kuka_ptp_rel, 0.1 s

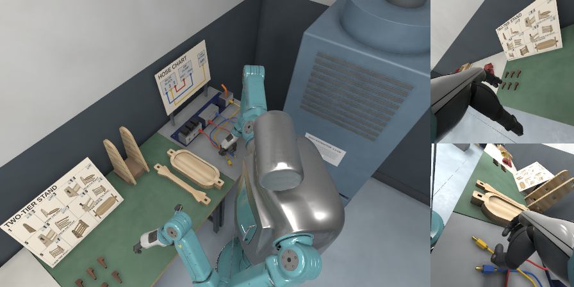R joints 45 104 -130 110 -109 -30 172, 97 -467 63, -2 5 -100, 96 29 0, 12, tips 18 28 106, 17 67 108, 6 44 74. L joints 45 8 -41 113 11 -112 45, 470 63 285, 0 0 -100, -100 0 0, 96, tips 15 12 123, 21 -106 124, 4 -106 125. Torso joints 457. Base. Camera 295 417 1315, -9 -61 -79, -99 15 0

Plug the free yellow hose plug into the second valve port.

R: PTP_REL {A1 0.07, A2 0.06, A3 0.09, A4 0.15, A5 0.14, A6 0.23, A7 -0.15}
R: GRIP(12.5)
L: PTP_REL {A1 -0.01, A2 0.06, A3 0.09, A4 -0.13, A5 0.08, A6 0.15, A7 -0.07}
